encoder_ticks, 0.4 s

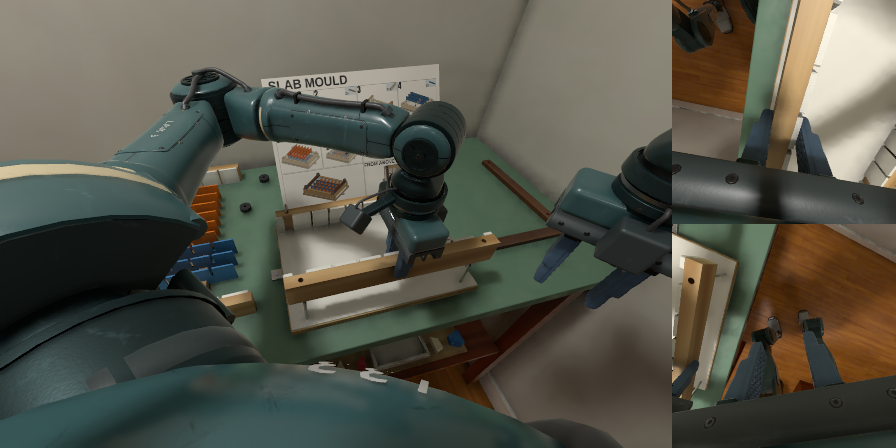R joints 101 23 -86 105 -78 96 -97, 392 -37 212, 0 0 -100, 0 -100 0, 41. L joints 84 46 -82 126 89 -96 44, 353 149 129, 0 0 -100, 58 82 0, 25. Torso joints 416. Base. Head 40 46. Camera 91 52 485, 53 45 -72, 64 -77 0
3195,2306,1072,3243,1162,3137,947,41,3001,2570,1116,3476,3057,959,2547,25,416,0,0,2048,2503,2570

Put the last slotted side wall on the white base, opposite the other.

3195,2306,1072,3243,1162,3137,947,41,2985,2573,1106,3474,3037,970,2542,0,416,0,0,2048,2503,2570
